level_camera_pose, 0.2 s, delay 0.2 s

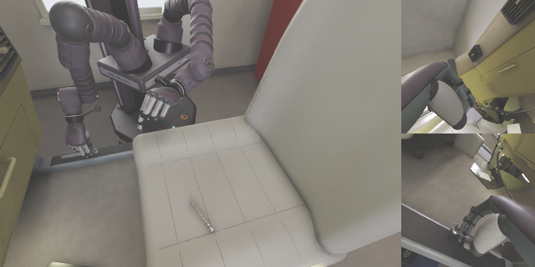R -466 744 552, 0 100 -1, 22 -1 -98, 7, tips 15 30 139, 23 53 140, 7 51 141, -9 36 58, -23 36 52. L -154 424 408, -45 57 -68, 17 81 56, 0, tips 22 -47 90, 16 -43 141, 6 -35 80, -9 -32 71, -22 -32 63. Camera 820, 3 74 67, 100 -4 0
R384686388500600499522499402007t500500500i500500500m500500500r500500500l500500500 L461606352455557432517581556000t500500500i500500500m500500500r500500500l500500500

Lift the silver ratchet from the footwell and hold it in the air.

R383689388497600493519494402000t503524492i497487494m499487493 Lm500500501
